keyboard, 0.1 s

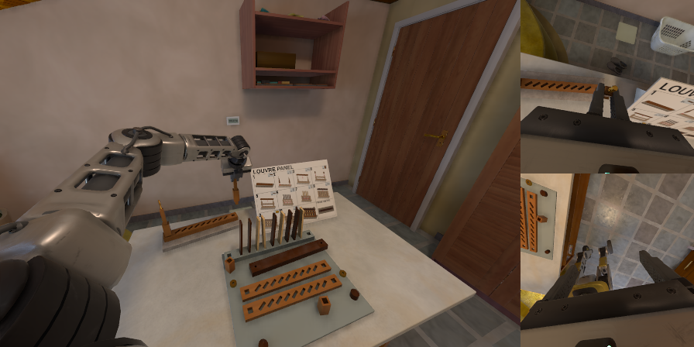R 347 172 -13, 0 100 0, 78 0 -63, 110. L -110 335 670, -19 82 54, 94 0 33, 12. Base. Head 39 25. Camera 584, 0 42 91, 100 0 0

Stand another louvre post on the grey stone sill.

L> a6 f16 w4 q2 x12
